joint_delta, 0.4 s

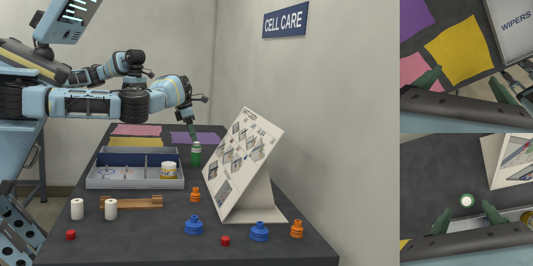R joints 113 12 -79 67 67 -90 63, 658 -70 125, 30 -5 -95, -17 -99 0, 70. L joints 115 51 -67 108 -83 111 -173, 469 268 207, 0 -1 -100, -77 -64 1, 110. Torso joints 410. Base. Camera 251 -1420 462, 30 93 -22, 95 -30 5

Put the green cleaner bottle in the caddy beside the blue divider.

R490498497490493512495497
